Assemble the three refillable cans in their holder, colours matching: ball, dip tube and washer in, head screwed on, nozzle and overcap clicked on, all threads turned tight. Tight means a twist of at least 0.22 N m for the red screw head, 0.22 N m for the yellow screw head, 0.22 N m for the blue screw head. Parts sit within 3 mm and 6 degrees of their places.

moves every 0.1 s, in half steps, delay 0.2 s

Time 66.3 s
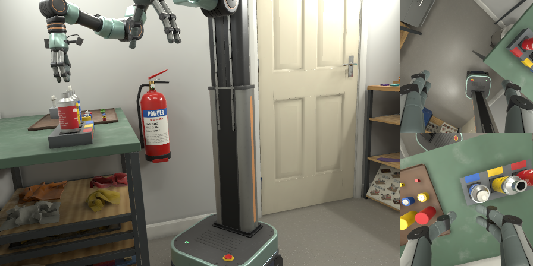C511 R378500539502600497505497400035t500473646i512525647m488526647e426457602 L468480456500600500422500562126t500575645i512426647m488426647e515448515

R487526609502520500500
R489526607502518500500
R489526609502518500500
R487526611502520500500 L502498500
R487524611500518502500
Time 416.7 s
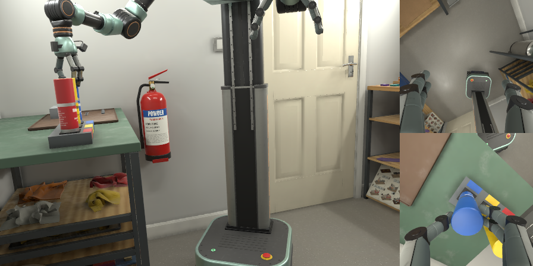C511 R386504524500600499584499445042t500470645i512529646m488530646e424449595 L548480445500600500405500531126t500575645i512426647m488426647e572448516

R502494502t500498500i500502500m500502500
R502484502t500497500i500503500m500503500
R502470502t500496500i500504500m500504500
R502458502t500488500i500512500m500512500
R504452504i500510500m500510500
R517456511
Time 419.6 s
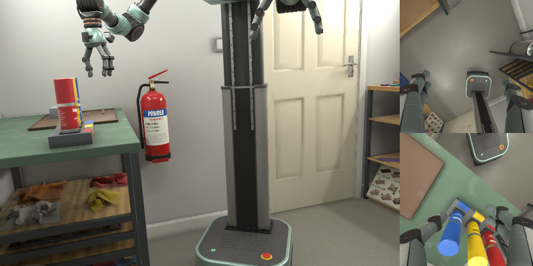C511 R408497536500600499584499445069t500456645i512542646m488543646e424450613 L548480445500600500405500531126t500575645i512426647m488426647e572448516

hold
hold
hold
hold
hold
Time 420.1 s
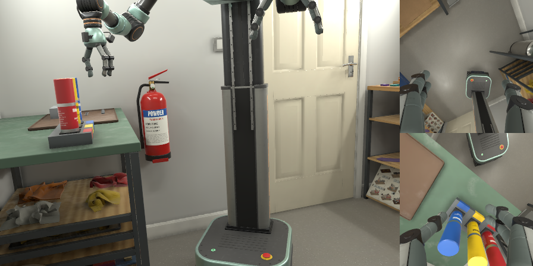C511 R408497536500600499584499445069t500456645i512542646m488543646e424450613 L548480445500600500405500531126t500575645i512426647m488426647e572448516

done
